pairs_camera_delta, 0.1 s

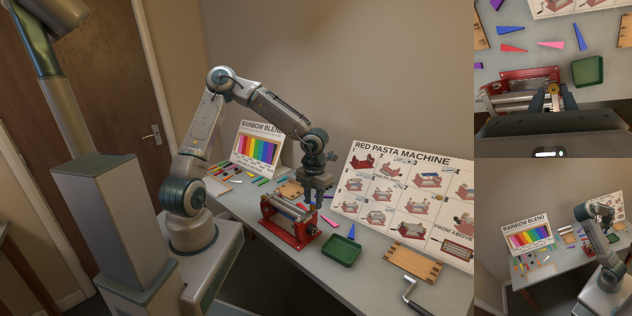R 262 153 739, 12 91 39, 56 26 -79, 33. Base. Camera 1371, -13 -92 -38

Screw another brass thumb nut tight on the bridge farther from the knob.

position x=-12 y=-17 z=+7 rotation rx=-1.1 ry=-5.1 rz=-1.9 | base forward=+0 left=+0 turn_left=+0.0
